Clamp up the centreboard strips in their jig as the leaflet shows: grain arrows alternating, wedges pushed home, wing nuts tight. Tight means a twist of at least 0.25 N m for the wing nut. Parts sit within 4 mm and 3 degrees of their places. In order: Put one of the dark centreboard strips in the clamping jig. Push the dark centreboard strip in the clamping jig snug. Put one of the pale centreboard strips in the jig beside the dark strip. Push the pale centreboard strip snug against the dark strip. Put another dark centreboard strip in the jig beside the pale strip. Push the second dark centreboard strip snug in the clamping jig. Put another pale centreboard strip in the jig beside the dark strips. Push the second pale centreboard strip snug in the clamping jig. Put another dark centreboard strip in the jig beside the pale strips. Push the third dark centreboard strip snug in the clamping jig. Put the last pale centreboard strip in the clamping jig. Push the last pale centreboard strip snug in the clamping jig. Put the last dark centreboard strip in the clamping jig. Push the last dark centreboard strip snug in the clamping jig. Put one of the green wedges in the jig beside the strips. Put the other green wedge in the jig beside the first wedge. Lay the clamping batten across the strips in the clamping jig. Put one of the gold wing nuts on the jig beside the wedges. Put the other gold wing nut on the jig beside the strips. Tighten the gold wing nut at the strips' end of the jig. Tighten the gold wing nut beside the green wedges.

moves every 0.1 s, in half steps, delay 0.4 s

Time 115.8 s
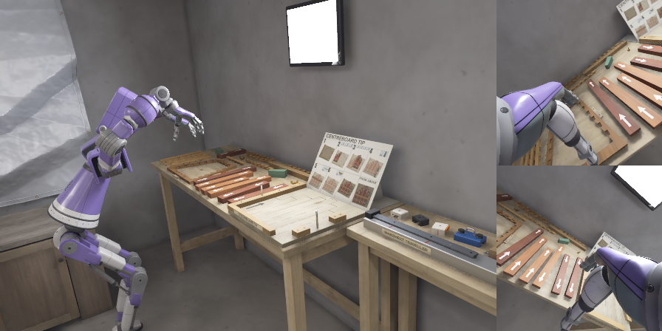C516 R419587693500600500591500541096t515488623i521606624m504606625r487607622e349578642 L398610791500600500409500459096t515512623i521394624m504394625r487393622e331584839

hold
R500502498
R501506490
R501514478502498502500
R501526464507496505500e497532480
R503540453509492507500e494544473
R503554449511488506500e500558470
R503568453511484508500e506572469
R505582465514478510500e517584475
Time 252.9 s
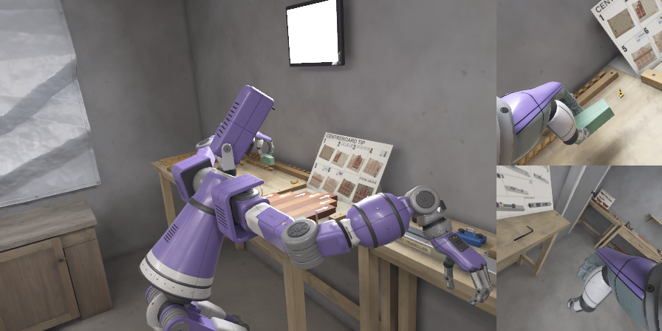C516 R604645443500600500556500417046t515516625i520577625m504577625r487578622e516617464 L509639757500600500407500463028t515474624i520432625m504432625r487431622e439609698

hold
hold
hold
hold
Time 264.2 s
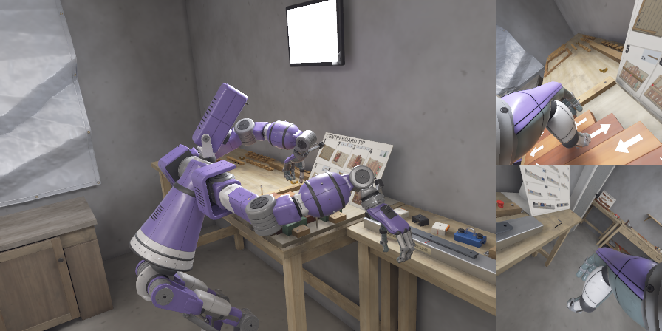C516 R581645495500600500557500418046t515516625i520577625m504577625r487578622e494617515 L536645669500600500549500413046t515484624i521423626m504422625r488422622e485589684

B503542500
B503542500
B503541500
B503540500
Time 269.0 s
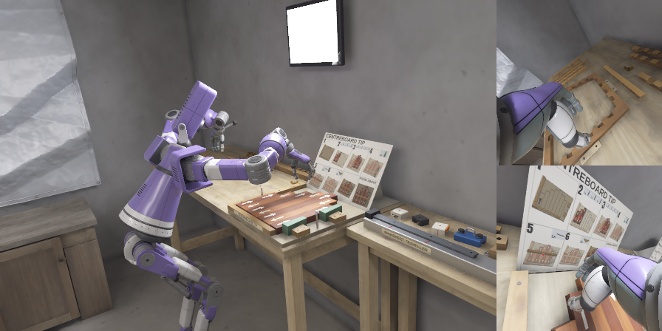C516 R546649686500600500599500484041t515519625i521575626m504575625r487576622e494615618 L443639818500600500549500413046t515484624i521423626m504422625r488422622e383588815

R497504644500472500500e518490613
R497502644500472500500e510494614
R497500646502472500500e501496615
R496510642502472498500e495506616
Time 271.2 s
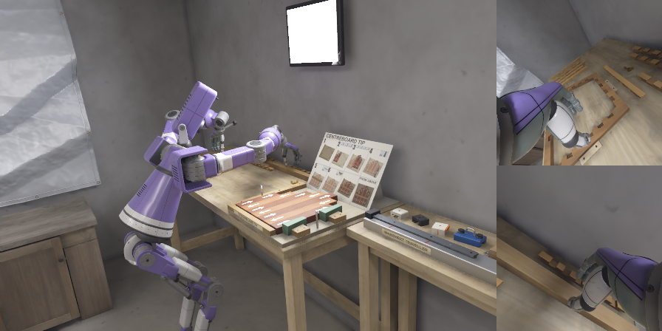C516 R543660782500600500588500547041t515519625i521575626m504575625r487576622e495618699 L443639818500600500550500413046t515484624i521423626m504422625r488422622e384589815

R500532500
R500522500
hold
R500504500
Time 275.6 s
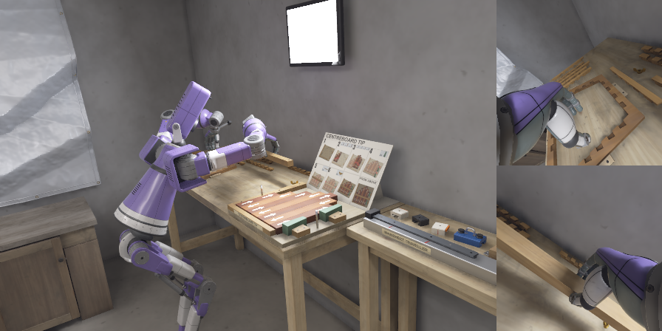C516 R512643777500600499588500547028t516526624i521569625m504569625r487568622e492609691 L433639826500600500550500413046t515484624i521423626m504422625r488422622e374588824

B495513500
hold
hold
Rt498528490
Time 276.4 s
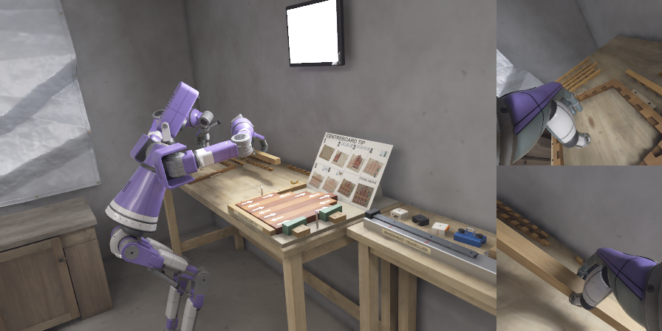C516 R499643789500600499588500547028t516525624i521569625m504569625r487568622e479609703 L420639838500600500550500413046t515484624i521423626m504422625r488422622e361588835

R501498496
R504498473
R508498442
R515500407
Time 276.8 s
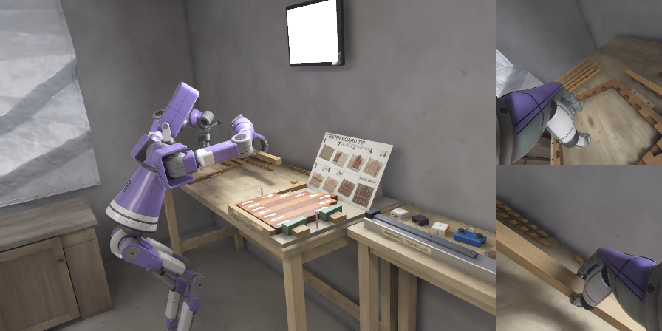C516 R499643789500600499588500547028t515525624i521568625m504569625r487568622e479609703 L420639837500600500550500413046t515484624i521423626m504422625r488422622e361588835

R518500384e518508388
R518500376e511508379
R518498372e500504377
R518502370
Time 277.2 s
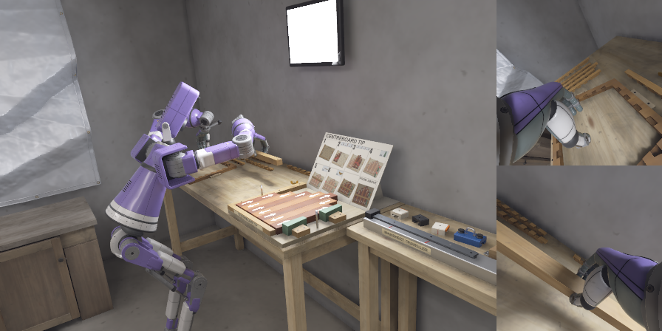C516 R500643784500600499588500547028t515525624i521568625m504569625r487568622e481610698 L420639838500600500550500413046t515484624i521423626m504422625r488422622e361588835

R520496372
R518502374
R520498370
R518498374
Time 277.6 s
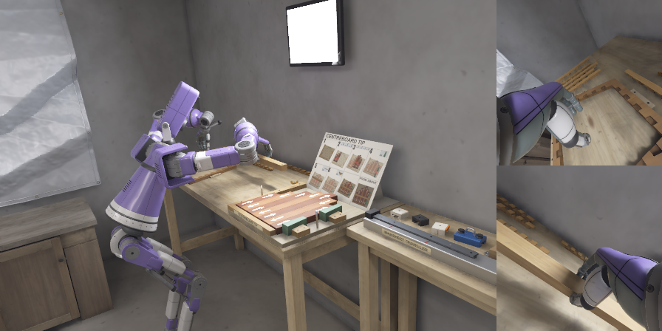C516 R503644759500600500588500547028t515525624i521568625m504569625r487568622e483612674 L420639837500600500550500413046t515484624i521423626m504422625r488422622e361588835

R518500374
R518500376
R520500372
R518500372500498500500
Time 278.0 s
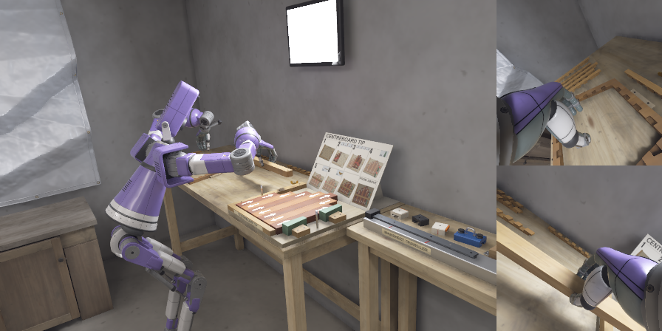C516 R507643733501600500588500547028t515525624i521568625m504569625r487568622e477615649 L420639837500600500550500413046t515484624i521423626m504422625r488422622e361588835

R518498374
R518498374
R520500372e425502444
R520500374e433504455
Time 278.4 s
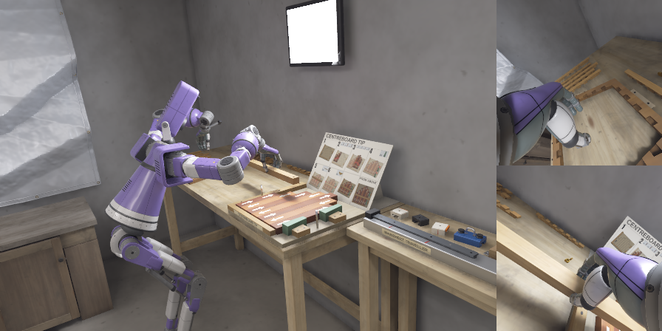C516 R511644707500600500588500547028t515525624i521568625m504569625r487568622e464616627 L420639837500600500550500413046t515484624i521423626m504422625r488422622e361588835

R518500376e442506464
R518496376498500500500e447502471
R518500374e454502478
R518500384e465502485
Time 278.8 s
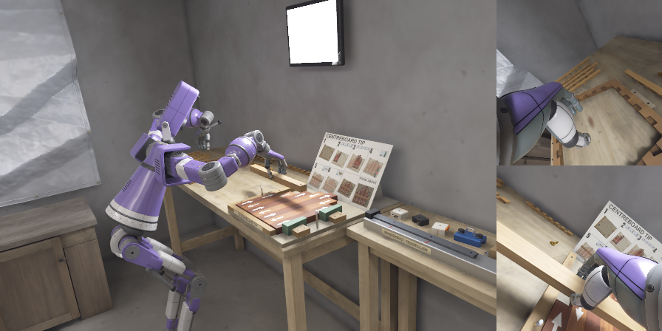C516 R515644681501600500588500548028t515525624i521568625m504569625r487568622e448616613 L420639837500600500550500413046t515484624i521423626m504422625r488422622e361588835

R514502401
R509498426
R505498453
R503498477t500528491m500493498r501494498
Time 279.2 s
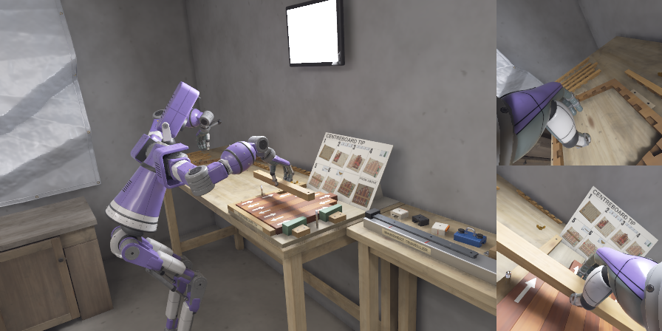C516 R519644656500600500588500548028t515525624i521568625m504569625r487568622e437616607 L420639837500600500550500413046t515484624i521423626m504422625r488422622e361588835

hold
hold
hold
R500504502502498500500
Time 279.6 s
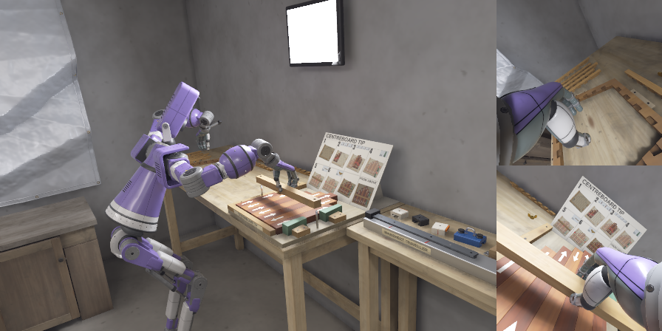C516 R521644639500600500587500548028t515525624i521568625m504569625r487568622e433617605 L420639837500600500550500413046t515484624i521423626m504422625r488422622e361588835

R500510502t500527491i500486496m500494498
R500512500502498502500
R500510502
R500508502
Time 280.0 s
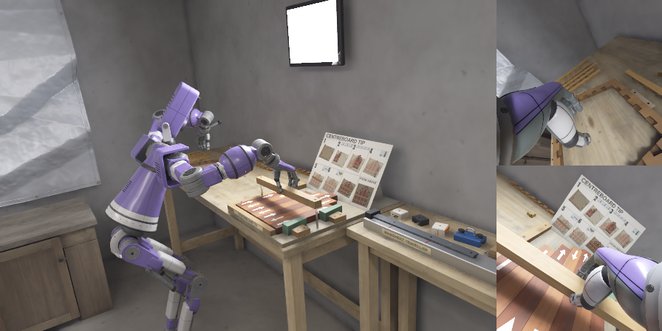C516 R521645638500600499588500548028t515525624i521568625m504569625r487568622e433617605 L420639837500600500550500413046t515484624i521423626m504422625r488422622e361588835

R500508500
R500508500
R500508500
hold
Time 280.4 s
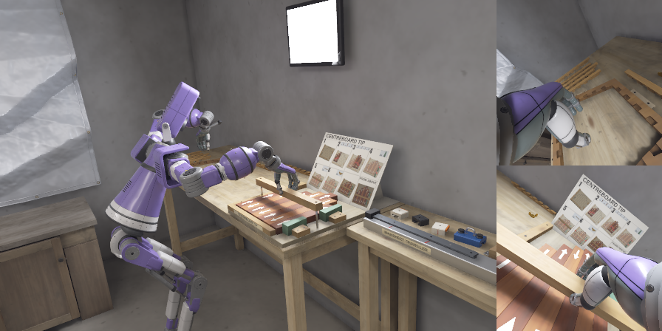C516 R521647639499600501587500550028t515525624i521568625m504569625r487568622e433617605 L420639837500600500550500413046t515484624i521423626m504422625r488422622e361588835

hold
hold
R498510500
R498522500
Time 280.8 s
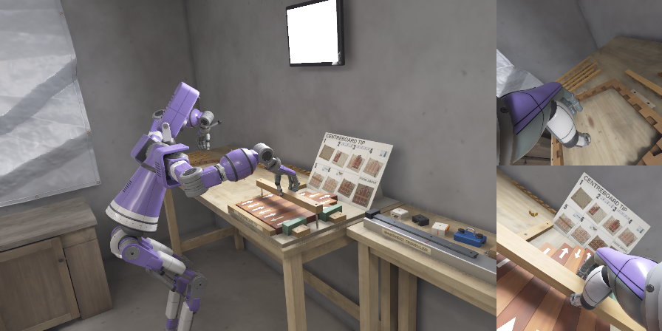C516 R521649639499600501587500550028t515525624i521568625m504569625r487568622e432617605 L420639837500600500550500413046t515484624i521423626m504422625r488422622e361588835

R498534500
R500536500
R500532500
R500522500t501527491
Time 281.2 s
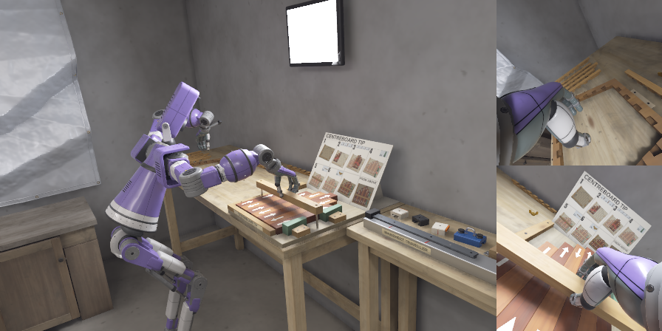C516 R521651639499600501587500549028t515525624i521568625m504569625r487568622e432617605 L420639837500600500550500413046t515484624i521423626m504422625r488422622e361588835

R498514500
R498508500
hold
R500502500
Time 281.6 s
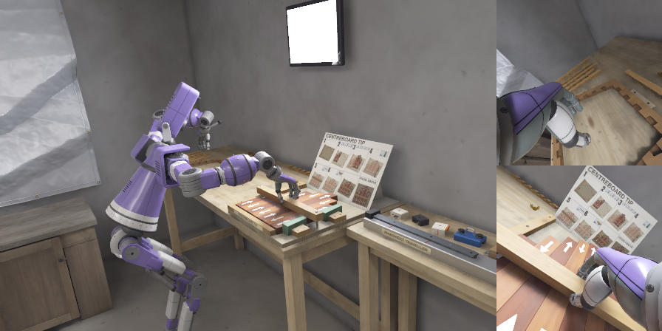C516 R521658639499600501587500550028t515525624i521568625m504569625r487568622e431617604 L420639837500600500550500413046t515484624i521423626m504422625r488422622e361588835

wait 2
R500504500t500514496i500493498m500497499r500497499
Rt500499500i500499500m500499500r500499500
Ri500501500m500501500r500501500
Rt500499500i500502500m500502500r500502500
Rt500499500i500502500m500503500r500503500
Rt500498500i500503500m500503500r500503500
Rt500492500i500507500m500507500r500507500
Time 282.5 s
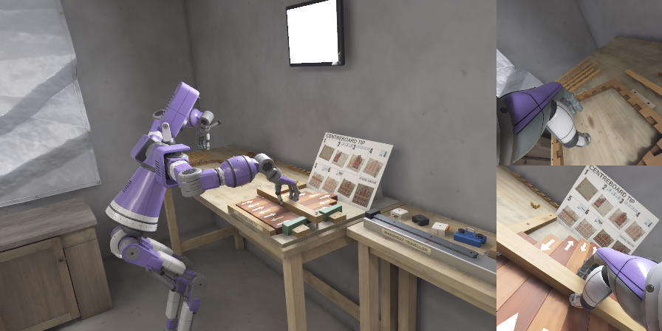C516 R521659639500600501587500550030t515524624i521569625m504569625r487568621e431617604 L420639837500600500550500413046t515484624i521423626m504422625r488422622e361588835

Rt500493500m500505500
Rt500496500i500504500r500505500
hold
hold
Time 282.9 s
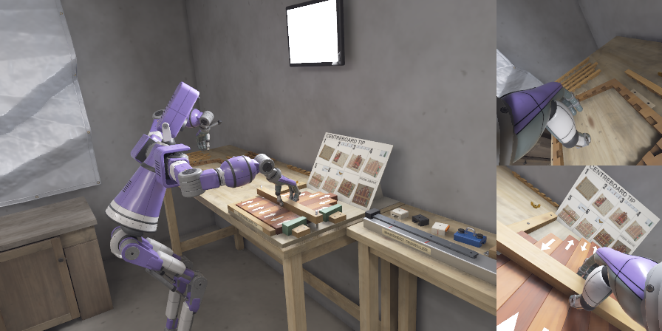C516 R521660639499600501587500550034t515522624i521571625m503572625r487571622e431617604 L420639837500600500550500413046t515484624i521423626m504422625r488422622e361588835

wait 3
R500486500
R500462500
R500438500e508502503
R500424500e513504504
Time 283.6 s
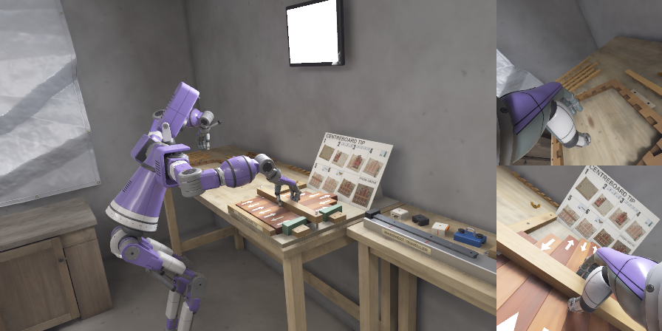C516 R521660639499600501587500550046t515516624i521577625m503577625r487578622e431617604 L420639837500600500550500413046t515484624i521423626m504422625r488422622e361588835

R500430500e515502506
R500446500498500498500
R500472500
R500486500
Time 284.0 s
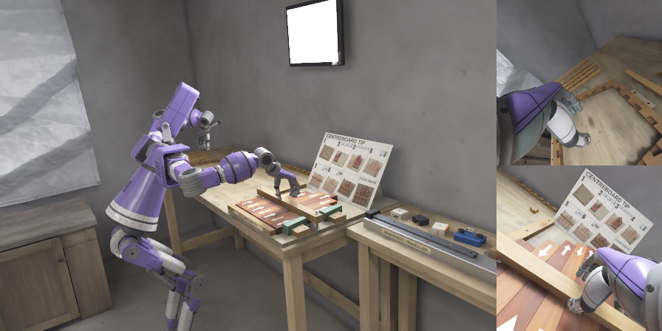C516 R521651639500600501587500549046t515516624i521577625m503577625r487578622e431617605 L420639837500600500550500413046t515484624i521423626m504422625r488422622e361588835

hold
hold
hold
Rt500499500i499502500
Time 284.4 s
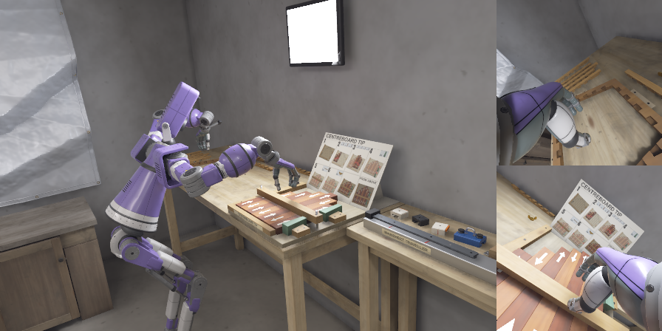C516 R521641639500600500587500549046t515516624i521577625m503577625r487578622e434617605 L420639837500600500550500413046t515484624i521423626m504422625r488422622e361588835

Rt500493501i498508502m501491497r500494498
Rt500483501i497518501m501475480r501478488
Rt500479500i495523499m502468460r502466468
Rt500479498m502479460r502471454
Ri497511497m501492471r502484461
Rt500493498
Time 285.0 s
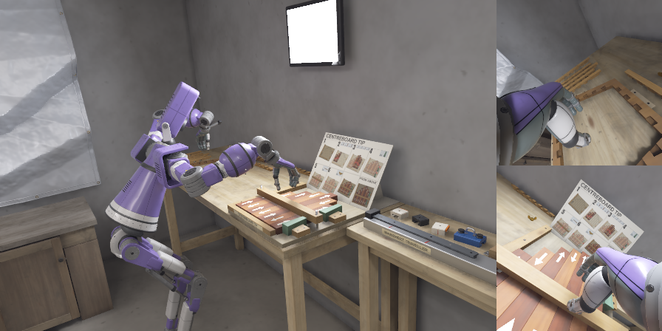C516 R521641639500600500587500549050t515512625i520583627m504572623r487574620e434617605 L420639837500600500550500413046t515484624i521423626m504422625r488422622e361588835

Rm500499494
Rr500501495
hold
hold
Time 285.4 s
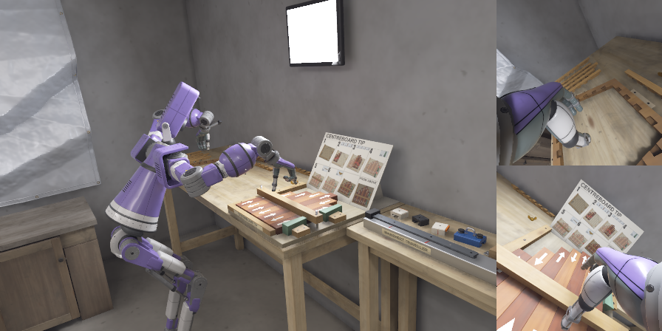C516 R521641639500600500587500549069t515489624i515604624m506544579r490540573e434617605 L420639837500600500550500413046t515484624i521423626m504422625r488422622e361588835

hold
hold
hold
hold
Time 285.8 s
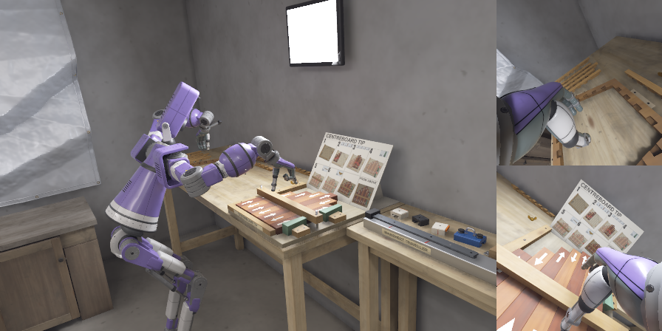C516 R521641639500600500587500549071t515488623i515604624m506543575r490541566e434617605 L420639837500600500550500413046t515484624i521423626m504422625r488422622e361588835

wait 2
R506502529500492500500t500509501i500496501
R515504564500484500500t500514501i500490501
R525506600500474500500t500515501i500488501
R529506619500470500500t500513500i500491499
R532508635500466500500t500513500i500491499
R532508637500464500500t500513500i500489500
R532508637500464500500t500513500i500487500
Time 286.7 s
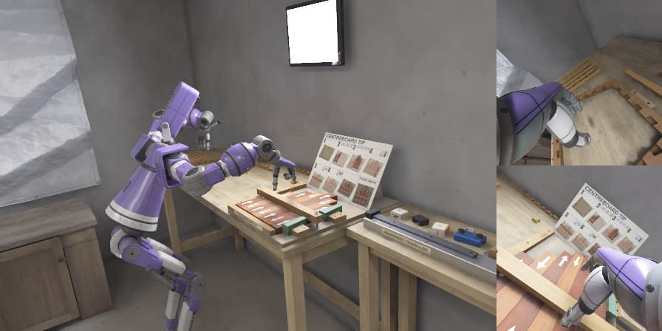C516 R522642645500600500584500554061t515495624i515599626m506543575r490541566e437616607 L420639837500600500550500413046t515484624i521423626m504422625r488422622e361588835

R533508633500466500500t500511500i500487500
R534508635502466500500t500509500i500488500e581494583
R533506633502466500500t500508500i500488500
R531504633500466498500t500508500i500489500
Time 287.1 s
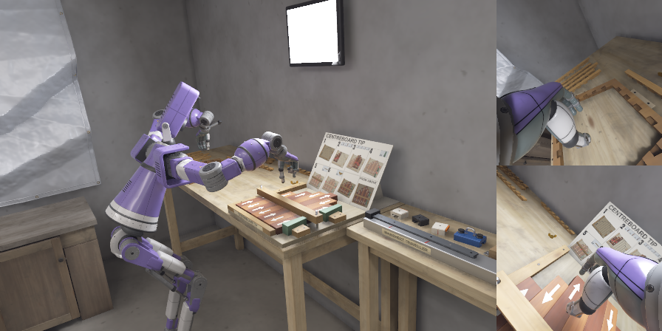C516 R529643671500600500569500572037t515512624i515585625m506543575r490541566e453616616 L420639837500600500550500413046t515484624i521423626m504422625r488422622e361588835

R531508633500466500500t500502499i500496499m500500499
R532510635500466500500t501512497i501488497m500500497r500500498
R531512629500468498500t500502500i500498500m501500500r500499500
R525520605502474498500m500500501r500500501
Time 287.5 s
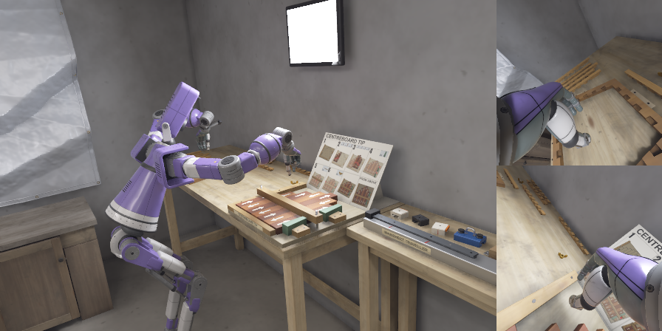C516 R536645698499600500549500587018t515524624i515570626m506543575r490541566e469616633 L420639837500600500550500413046t515484624i521423626m504422625r488422622e361588835

R516530570502482498500t500498501i500501501r500500501
R509548535500490498500t501511497i502489496m500500498r500500498
R506558515t500502500i500498500m500501500r500499500
R503556506t500498501i499504501m500500501r500500501e500522498
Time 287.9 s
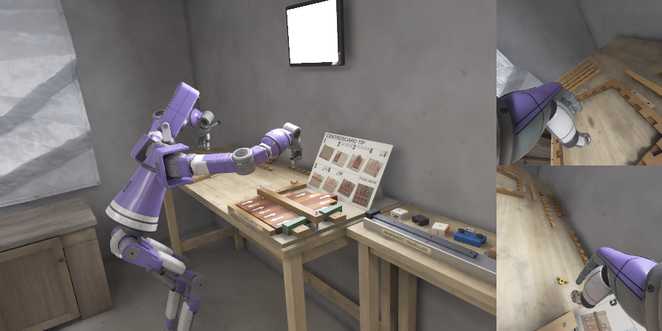C516 R542647725499600500527501596003t515533623i516559624m506543573r490540565e481616660 L420639837500600500550500413046t515484624i521423626m504422625r488422622e361588835

R500544502m500500501e501514494
R500524498
R500510498
hold
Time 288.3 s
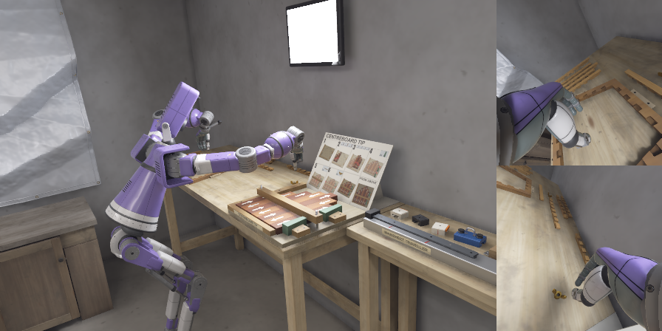C516 R544655735499600500518500598000t516537622i517555623m506543573r490540565e483619671 L420639837500600500550500413046t515484624i521423626m504422625r488422622e361588835

hold
R502516500
R504532499502498500500
R504542499
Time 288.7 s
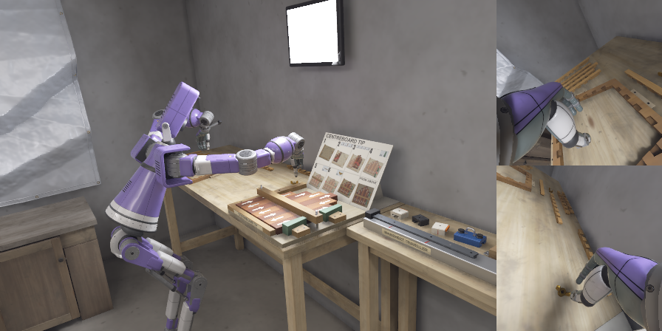C516 R544661736500600500518500598007t515531624i515562625m506544574r490540567e483621670 L420639837500600500550500413046t515484624i521423626m504422625r488422622e361588835

R502540500
R500532500
R500522500
R500512500
hold
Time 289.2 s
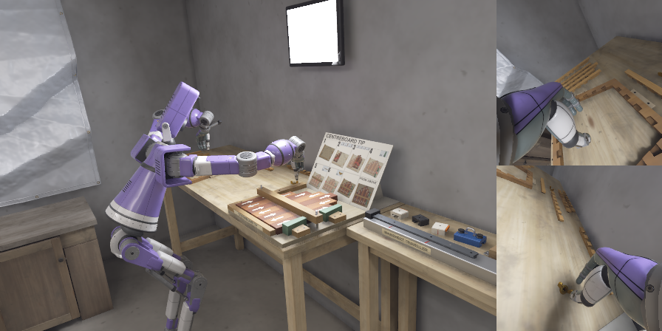C516 R545667736500600501517499598007t515531624i515562625m506544574r490540567e483624670 L420639837500600500550500413046t515484624i521423626m504422625r488422622e361588835

hold
hold
hold
Rt500503500i500498500
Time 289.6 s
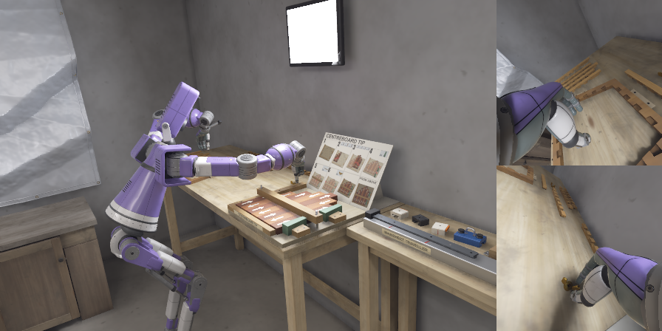C516 R545672736500600501517499598007t515531624i515562625m506544574r490540567e483626670 L420639837500600500550500413046t515484624i521423626m504422625r488422622e361588835

Rt499506500i500496500
Ri500496500
Rt500505500i501495500
Rt500505500i500495500
Rt500505500i500495500
Rt500505500i500495500
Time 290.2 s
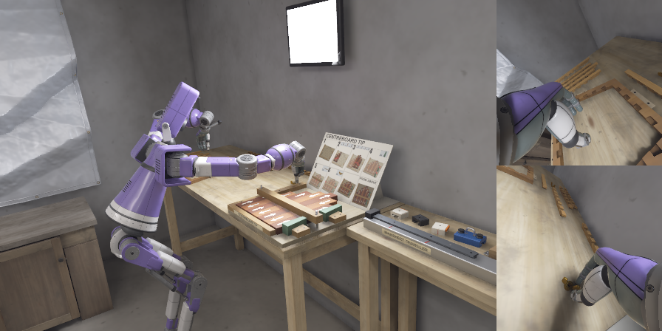C516 R545672736500600501517499598004t515533625i516561625m506544574r490540567e483626670 L420639837500600500550500413046t515484624i521423626m504422625r488422622e361588835

Rt500502499i500497499
Rt501506497i501493497m500500498r500500498
Rt501507497i501493497m500500497r500500497
R500500500t501509497i501492497m500500497
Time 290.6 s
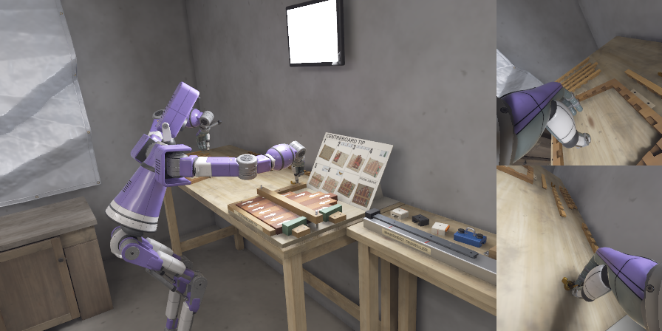C516 R545672736500600501518499598000t515539625i516556626m506543574r490540567e483626670 L420639837500600500550500413046t515484624i521423626m504422625r488422622e361588835

R500494500m500500497r500500497
R500488500m500500497r500500497
R500476500t501508498m500500497
R500462500m500500497r500500497
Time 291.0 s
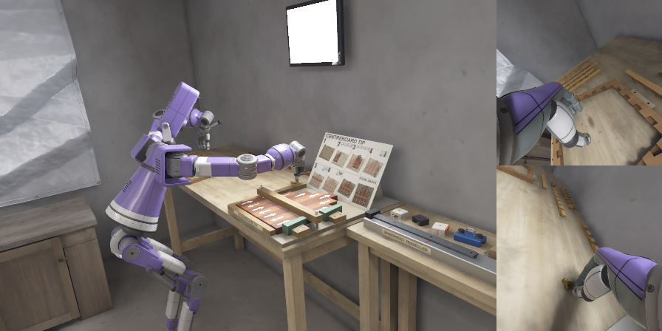C516 R545672736500600501518499598000t515539624i516554625m506544572r490540565e483626670 L420639837500600500550500413046t515484624i521423626m504422625r488422622e361588835

R500444500
R500434500m500500497r500501497
R498452500
hold
